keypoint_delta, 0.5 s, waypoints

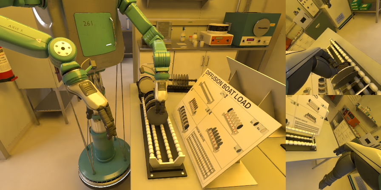R -127 305 355, 0 100 0, 75 0 -66, 96, tips 15 -12 123, 21 106 124, 4 106 125. L 71 398 563, -1 99 14, -6 -14 99, 3, tips 15 -39 124, 21 -57 125, 4 -57 125. Base. Camera 517, 0 50 87, 100 -1 0

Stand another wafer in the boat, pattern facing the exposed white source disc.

R500500500 L500500498500499504501501495t500504500i500501500m500501500 B500500500
